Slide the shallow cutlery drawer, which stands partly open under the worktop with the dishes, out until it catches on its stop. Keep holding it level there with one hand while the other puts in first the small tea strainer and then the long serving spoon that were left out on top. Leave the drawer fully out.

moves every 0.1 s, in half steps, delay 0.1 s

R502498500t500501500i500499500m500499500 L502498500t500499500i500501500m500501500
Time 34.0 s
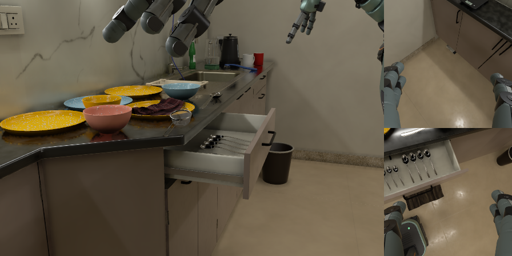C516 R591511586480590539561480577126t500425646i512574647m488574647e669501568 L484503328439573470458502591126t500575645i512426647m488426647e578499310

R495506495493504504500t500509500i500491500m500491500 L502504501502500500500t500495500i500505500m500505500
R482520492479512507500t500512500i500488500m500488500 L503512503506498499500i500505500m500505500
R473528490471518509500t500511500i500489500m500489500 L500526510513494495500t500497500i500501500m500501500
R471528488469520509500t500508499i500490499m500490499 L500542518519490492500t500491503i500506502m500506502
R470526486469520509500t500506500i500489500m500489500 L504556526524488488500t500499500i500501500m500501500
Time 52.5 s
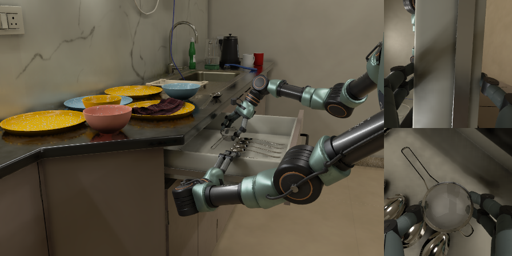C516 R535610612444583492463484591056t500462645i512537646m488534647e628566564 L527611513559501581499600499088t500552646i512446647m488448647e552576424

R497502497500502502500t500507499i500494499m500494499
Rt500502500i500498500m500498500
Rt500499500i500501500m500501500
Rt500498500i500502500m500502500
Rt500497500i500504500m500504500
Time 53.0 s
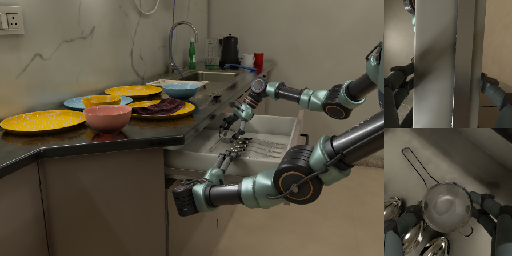C516 R533612612444582493464484592059t500461645i512538647m488535647e626567563 L527611513559501581499600499088t500552646i512446647m488448647e552576424

R503494495t500496500i500505500m500505500
Rt500493500i500507500m500510500
Rt500495500i500505500m500508500
hold
hold
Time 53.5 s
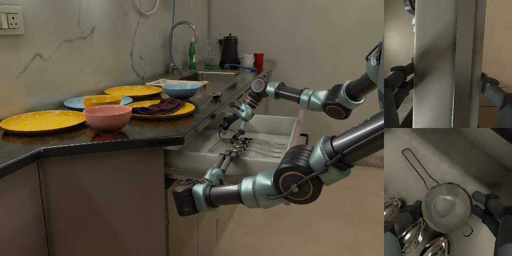C516 R533612612444582493464483592073t500454645i512545647m488544647e626567563 L527611513559501581499600499088t500552646i512446647m488448647e552576424

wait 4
R505490495
hold
R505492495
hold
hold
R508488498
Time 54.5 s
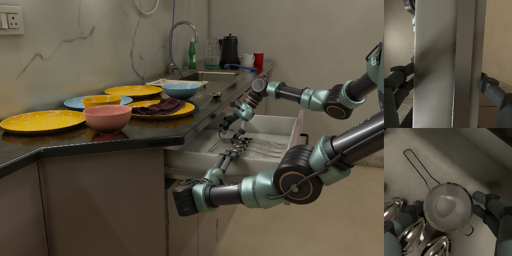C516 R534611612444582493464484592074t500454645i512545647m488545647e627567563 L527611513559501581499600499088t500552646i512446647m488448647e552576424

R514480499
R524466499
R533450501502498500500t500505500i500496500m500496500
R538434504506496501500t500512500i500488500m500488500
R536426506510494500500t500512500i500488500m500488500
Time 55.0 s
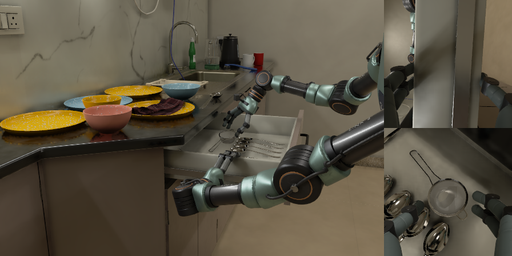C516 R540602613444583494462482591066t500458645i512541647m488541647e635562567 L527611513559501581499600499088t500552646i512446647m488448647e552576424

R530426507516488500500t500512500i500488500m500488500
R520430508522484499500t500512500i500488500m500488500
R510434510528482498500t500512500i500488500m500488500
R507436513533480499500t500512500i500488500m500488500
R505436513533478501500t500504499i500497499m500497499
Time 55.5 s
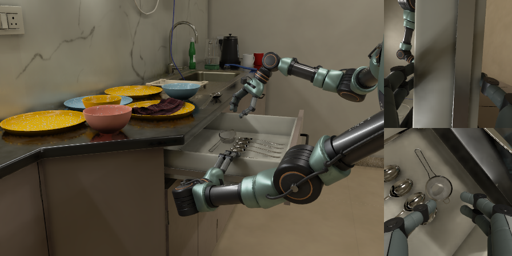C516 R544584617446584504449463578029t500477646i512523647m488523647e641552571 L527611513559501581499600499088t500552646i512446647m488448647e552576424

R503438512533478499500t500514496i500489497m500489497
R497446515533478499500t500502499i500498499m500498499
R488452519533478499500t500512496i500490498m500490498
R476464522531480499500t500497502i500500501m500500501
R467472528533480501500t500504500i500497500m500497500
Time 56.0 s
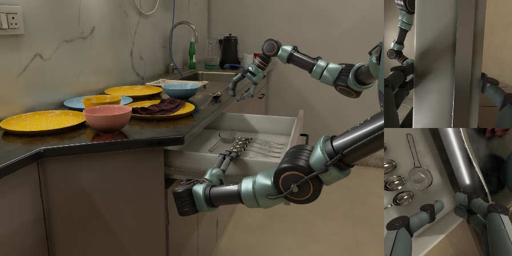C516 R540571624445581518435444551009t500488643i512514645m488514645e636551572 L527611513559501581499600499088t500552646i512446647m488448647e552576424

R460478530533480501500t500512496i500491497m500491497
R456482531533480499500t500496501i500502501m500502501
R459484528531482499500t500492503i500504502
R467484524527484500500t500489504
R479486517518490500500
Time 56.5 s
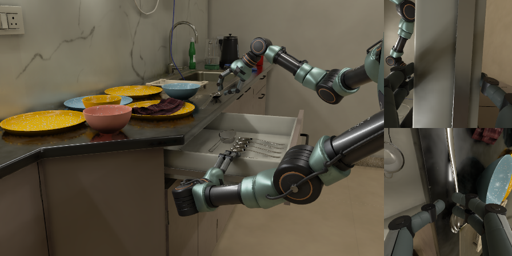C516 R529567633441575529427435521015t500483645i512516646m488516646e620555569 L527611513559501581499600499088t500552646i512446647m488448647e552576424

R486490509512494499500
R496492501506496501500
hold
R505494495
hold
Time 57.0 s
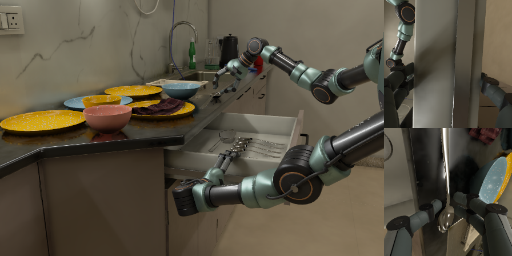C516 R526567635440574531427434515017t500482646i512517647m488516646e618554568 L527611513559501581499600499088t500552646i512446647m488448647e552576424

R503496495
R500500498
R494506501
R485514506
R479522509500502500500
R481522508
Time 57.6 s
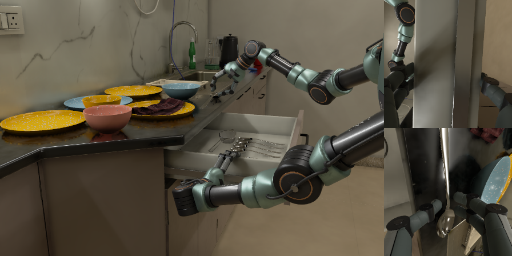C516 R522571637440574531427434516017t500482646i512517647m488517646e613555567 L527611513559501581499600499088t500552646i512446647m488448647e552576424

R485518506
R490514502
R494510501
R498506500
R501504498
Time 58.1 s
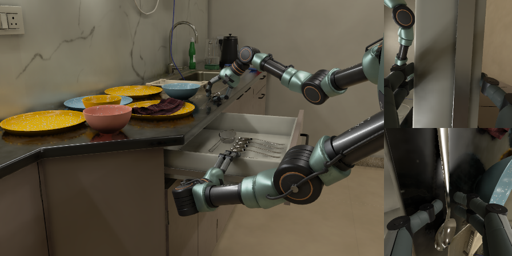C516 R519576639441574532427434516015t500484645i512517647m488517646e608554565 L527611513559501581499600499088t500552646i512446647m488448647e552576424

R501502496t500497501
hold
Rt500495502
R503500495t500494502
hold
R503496495t500493502
R503492495t500499502i500496500m500497500
Rt500502501i500495500m500496500
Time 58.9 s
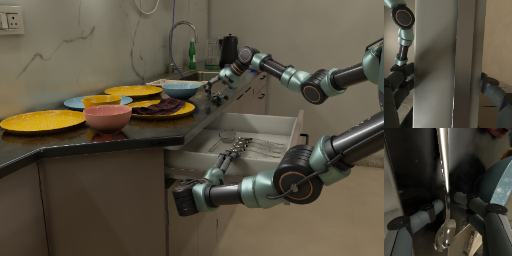C516 R519576639441574532427434516015t500484645i512516647m488516646e608554565 L527611513559501581499600499088t500552646i512446647m488448647e552576424

Rt500503501i500495500
Rt500505500i500495500m500496500
Rt500505500i500495500m500496500
Rt500505500i500495500m500496500
Rt500501500i500499500m500496500
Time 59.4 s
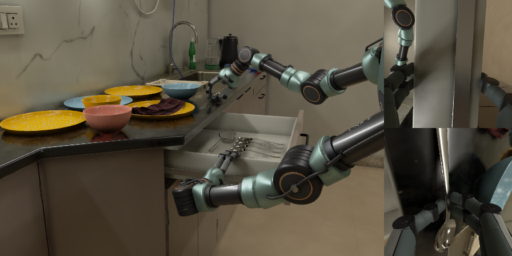C516 R519576639441574532427434516003t500490646i512510647m488510646e608554565 L527611513559501581499600499088t500552646i512446647m488448647e552576424

Rm500496500
Rt500502499i500498499m500500499
Rt500514493i500489495m500492496
Rt500525486i500480490m500484491
Rt500531480i500475486m500477488
Rt500527483m500476487
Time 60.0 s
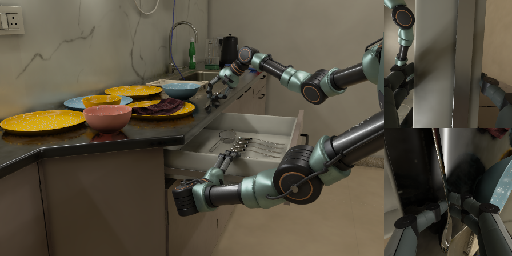C516 R519576639441574532427434516000t500494644i512507646m488509646e608554565 L527611513559501581499600499088t500552646i512446647m488448647e552576424

R505486495t500525484i500476487
R505478495
R505468495
R507462494
R513458493
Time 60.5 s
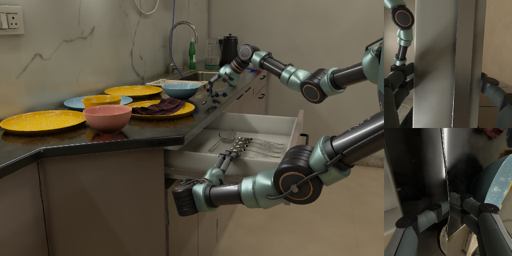C516 R519572639441574532427434516000t500495643i512507646m488508645e607552566 L527611513559501581499600499088t500552646i512446647m488448647e552576424

R515460493
R513472493
hold
hold
hold
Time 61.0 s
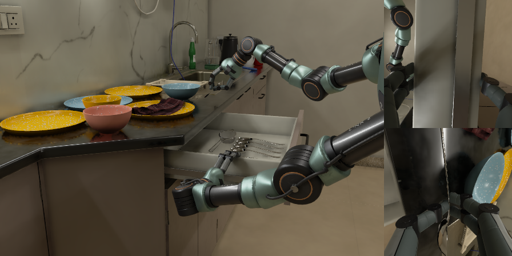C516 R521566639441574532427434516000t500495643i512507646m488508645e609551567 L527611513559501581499600499088t500552646i512446647m488448647e552576424

R512494491502504501500
R524494486502510501500
R545494479500518500500
R560494474500526500500
R573494469500532500500
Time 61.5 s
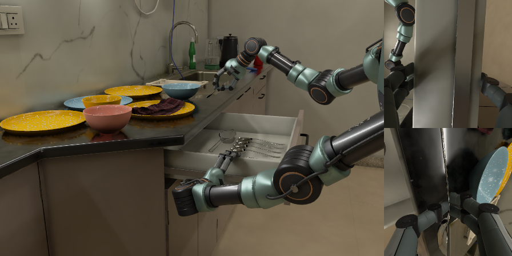C516 R529566636445573540430434525000t500495643i512507646m488508645e619556568 L527611513559501581499600499088t500552646i512446647m488448647e552576424

R582494465500536500500t500524485i500475486
R582496465500538500500
R579500467500538500500
R575504468500540500500
R569508470500538502500
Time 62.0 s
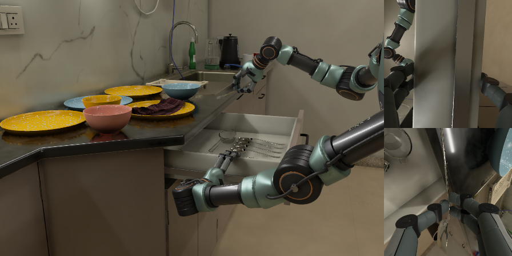C516 R549567628462573557443434548000t500495644i512507646m488508645e644550572 L527611513559501581499600499088t500552646i512446647m488448647e552576424

R564514473500538502500
R558516476498538500500
R554518477498540500500
R551522480500540500500
R544532488500538500500
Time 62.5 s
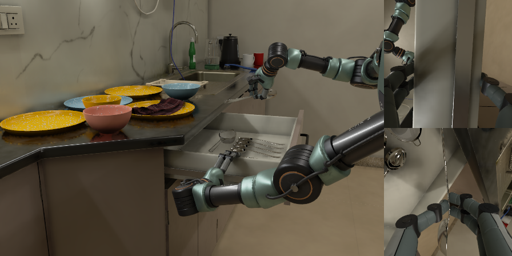C516 R564574622484573566464433565000t500495644i512507646m488508645e651546573 L527611513559501581499600499088t500552646i512446647m488448647e552576424

R536542496500538500500
R522554505500538500500
R511566514500538500500
R506572517502538500500
R504570519502534500500
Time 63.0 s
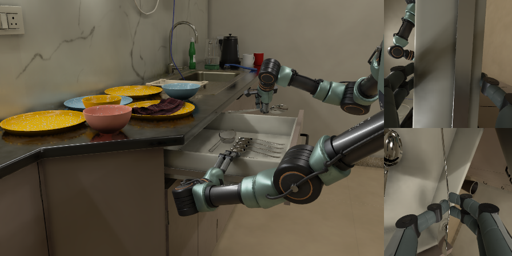C516 R569591625509574567490434574000t500495643i512507646m488508645e638569562 L527611513559501581499600499088t500552646i512446647m488448647e552576424

R502566518502530500500
R502562518502524500500
R501554514502518501500
R502544510500512502500
R503532503500508500500t500523486i500474485m500476486
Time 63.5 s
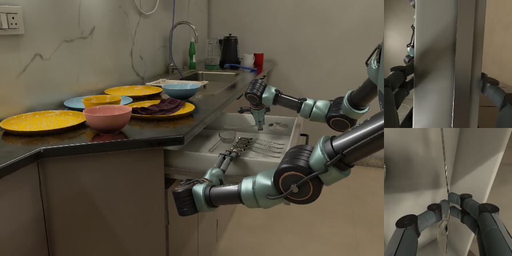C516 R569607630522573564505433574000t500495644i512507646m488508645e627576555 L527611513559501581499600499088t500552646i512446647m488448647e552576424

R502520500
R503510497
R505504497t500518490i500480489m500482490
R503498497500500502500t500506497i500493497m500493497
Rt500499500i500501500m500501500
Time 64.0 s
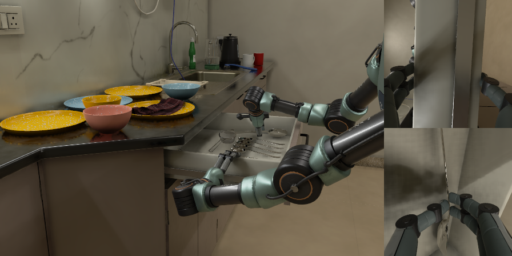C516 R569613631524573563507433574000t500494644i512507646m488508646e625578553 L527611513559501581499600499088t500552646i512446647m488448647e552576424

Rt500498500i500502500m500502500
Rt500498500i500503500m500503500
Rt500497500i500503500m500504500
Rt500492500i500507499m500506500
Rt500491501i500506500m500506501
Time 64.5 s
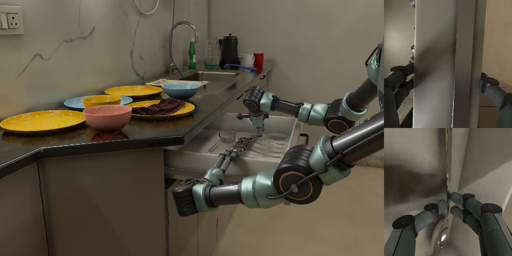C516 R569613631524573564507433574007t500488644i512513646m488512646e625578554 L527611513559501581499600499088t500552646i512446647m488448647e552576424

hold
Rt500497501
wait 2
R502492491
R499484488
R497474480
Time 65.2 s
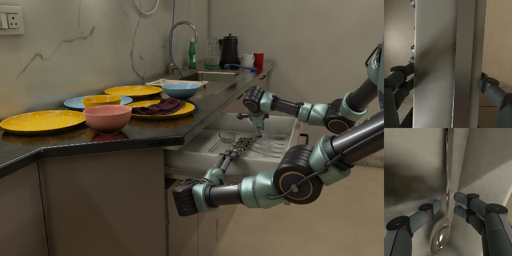C516 R569612631524573564507433574018t500482646i512517647m488516647e625578553 L527611513559501581499600499088t500552646i512446647m488448647e552576424

R494462473t500496500i500504500m500505500
R492444465502500501500t500488500i500513500m500513500
R489426461503498503500t500480500i500520500m500521500 Lt500472497i500523499m500521499
R488414466504494509500i500517500 Lt500490500i500508500m500507500
R487404472506492517500i500511500 Lt500501500i500499500m500499500
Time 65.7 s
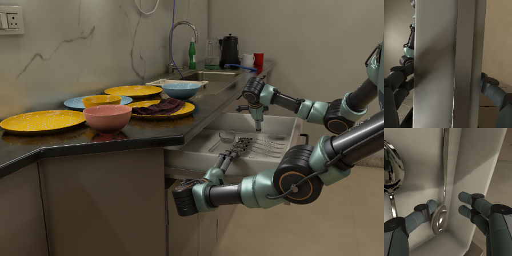C516 R566598623521573565507433573046t500468646i512531647m488531647e625577555 L527611513559501581499600499088t500553645i512446647m488448647e552576424

R488402476509490521500 Lt500502500i500498500m500498500
R487402478509488522500 Lt500503500i500497500m500497500
R485406481509488522500 Lt500503500i500496500m500497500
R486414483509490521500 Lt500513500i500488500m500488500
R491434488507492515500 L501496498t500513500m500488500
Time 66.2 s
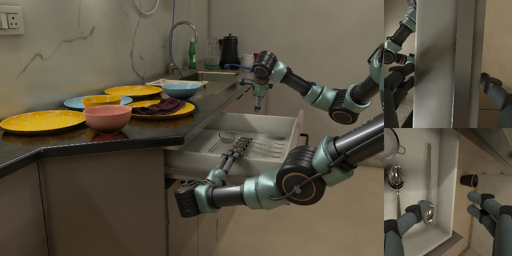C516 R562573617500569572514429569059t500461646i512538647m488538647e631568562 L529611512560500580500600500097t500557645i512442647m488443647e552576424

R496456491504494509500 Lt500509500i500494500m500492500
R499478494501496506500 L502498491
L498496482
R501498498 L492498465
L491498451
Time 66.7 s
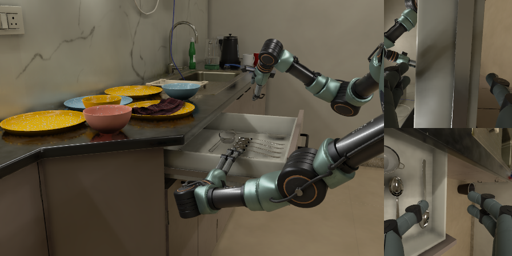C516 R560565616492567574516428567059t500461646i512538647m488538647e633565565 L529611510560500580500600500118t500568645i512433647m488433647e554578422

R501496498 L487498435
L485498425
L485498436
L491498453
L496498474
